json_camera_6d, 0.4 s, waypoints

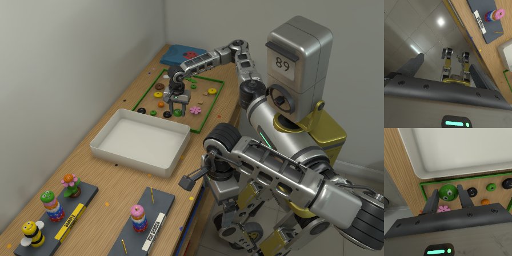R -65 -71 1475, 0 72 69, -97 -17 18, 44. L 59 179 785, 0 73 69, -33 -65 69, 110. Base. Camera 1069, 1 -73 -69
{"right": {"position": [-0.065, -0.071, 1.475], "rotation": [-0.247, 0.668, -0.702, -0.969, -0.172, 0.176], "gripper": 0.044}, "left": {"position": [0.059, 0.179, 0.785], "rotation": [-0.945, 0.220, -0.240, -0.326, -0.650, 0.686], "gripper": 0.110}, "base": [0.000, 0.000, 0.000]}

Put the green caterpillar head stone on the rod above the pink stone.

{"right": {"position": [-0.127, 0.003, 1.363], "rotation": [0.140, 0.682, -0.718, -0.990, 0.095, -0.103], "gripper": 0.036}, "left": {"position": [0.059, 0.179, 0.785], "rotation": [-0.945, 0.220, -0.240, -0.326, -0.651, 0.686], "gripper": 0.110}, "base": [0.000, 0.000, 0.000]}
